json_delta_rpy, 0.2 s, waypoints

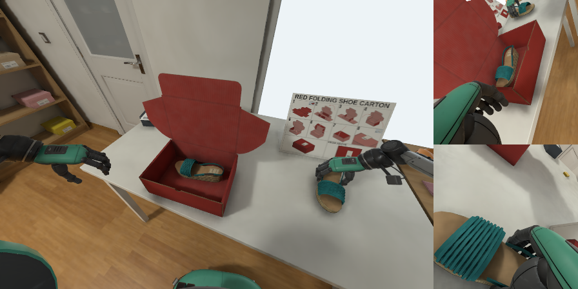R 513 -416 819, -3 -7 -100, 33 94 -8, 57, tips 16 15 124, 21 88 125, 4 85 125, -13 82 121, -27 82 109. L 341 448 962, 4 -7 -100, -51 86 -8, 66, tips 14 -6 124, 21 -87 125, 4 -87 125, -13 -88 121, -28 -89 109. Base. Head 7 39. Camera 117 10 1358, 72 10 -69, 12 -99 -1

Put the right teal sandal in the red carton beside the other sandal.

{"right": {"position": {"x": -2.1, "y": 3.6, "z": 51.1}, "rotation": {"roll": 0.0, "pitch": 0.0, "yaw": -0.3}, "grip": 0.44, "thumb": {"thumb_x": 1.8, "thumb_y": 33.9, "thumb_z": -8.9}, "index": {"index_x": 0.2, "index_y": -20.5, "index_z": -1.7}, "middle": {"middle_x": 0.3, "middle_y": -12.4, "middle_z": -2.0}, "ring": {"ring_x": 0.4, "ring_y": -4.2, "ring_z": 0.3}, "little": {"little_x": -0.1, "little_y": -0.2, "little_z": 0.0}}, "left": {"position": {"x": -0.7, "y": 0.3, "z": 0.4}, "rotation": {"roll": 0.0, "pitch": -0.1, "yaw": 0.0}, "thumb": {"thumb_x": -0.6, "thumb_y": 0.0, "thumb_z": 0.1}, "index": {"index_x": 0.1, "index_y": -0.1, "index_z": -0.2}, "middle": {"middle_x": 0.0, "middle_y": -0.1, "middle_z": 0.0}, "ring": {"ring_x": 0.0, "ring_y": -0.1, "ring_z": 0.0}, "little": {"little_x": -0.1, "little_y": -0.8, "little_z": 0.0}}}
